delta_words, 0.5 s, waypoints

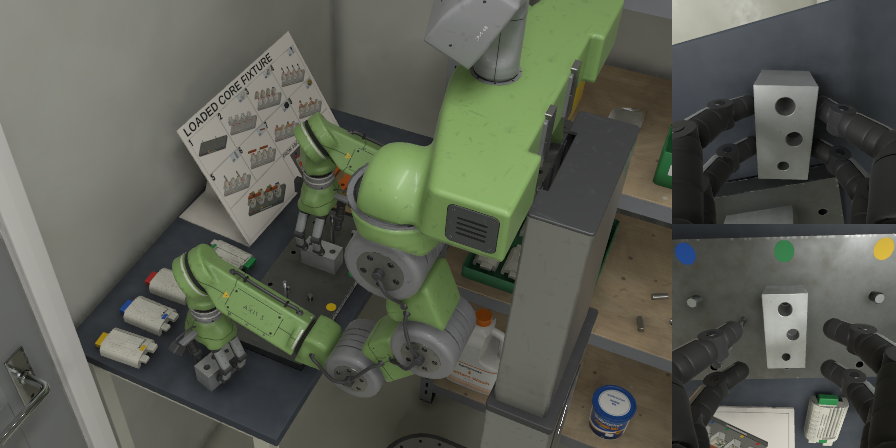R -53 1258 1246, 0 100 0, -45 0 -89, 60, tips 18 -38 146, 18 37 147, -18 38 147, -18 -38 147. L -246 1326 981, 0 100 0, -74 0 67, 38, tips 19 28 147, 18 -27 147, -18 -27 147, -18 27 147. Base. Camera 1355, -1 70 71, 100 2 0

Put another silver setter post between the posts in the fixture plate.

R left 12 up 41 away 54 tipaway 0 open 1t500499500i500501500m500501500r500499500 L right 0 close 19t500472490i500537484m500536484r500463484 B500500500
